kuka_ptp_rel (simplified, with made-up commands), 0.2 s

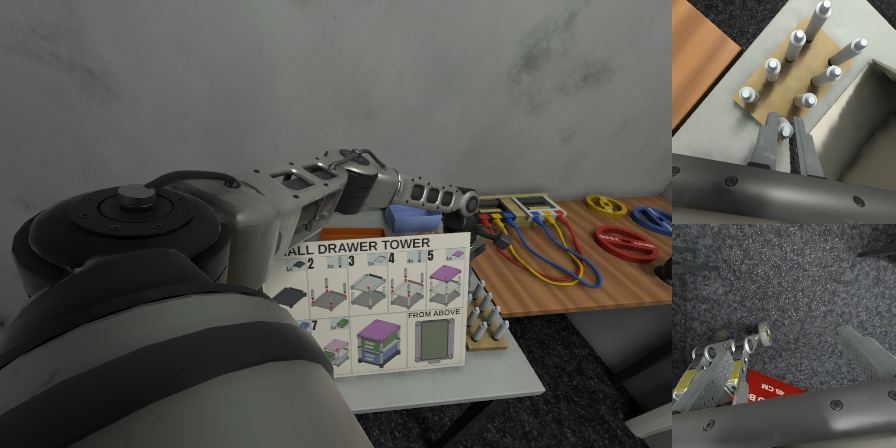R joints -5 110 9 106 110 -88 18, 359 -428 353, 0 0 -100, 0 -100 0, 110. L joints 71 32 -96 46 113 -64 95, 560 232 72, -1 -37 -93, -100 2 0, 13. Torso joints 470. Base. Head 56 40. Camera 88 70 593, 43 63 -64, 83 -56 0

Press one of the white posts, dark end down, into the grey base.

L: PTP_REL {A1 3.24, A2 5.75, A3 -2.11, A4 8.41, A5 0.20, A6 0.84, A7 4.82}
L: GRIP(0.1)
